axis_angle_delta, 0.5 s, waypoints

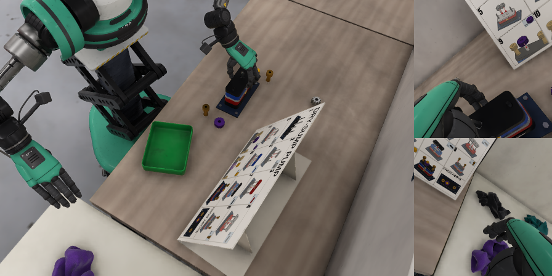R 462 -480 208, 0 0 -100, 100 0 0, 96, tips 15 -12 123, 21 106 124, 4 106 125, -13 107 122, -28 104 102. L 524 145 91, 0 0 -100, -98 -21 0, 49, tips 15 -15 124, 24 -78 125, 7 -79 125, -10 -40 62, -21 -39 56. Base. Camera 953 -508 997, -34 39 -86, 74 67 1

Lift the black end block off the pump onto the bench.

right thumb: 0.0 0.0 0.0
left position: 0.3 0.1 5.4; gripper: 3.4; thumb: 0.1 -2.2 -0.4; index: -0.1 1.2 -0.2; middle: 0.0 1.2 -0.3; ring: 0.0 0.0 -0.4; little: 0.0 -0.1 -0.3
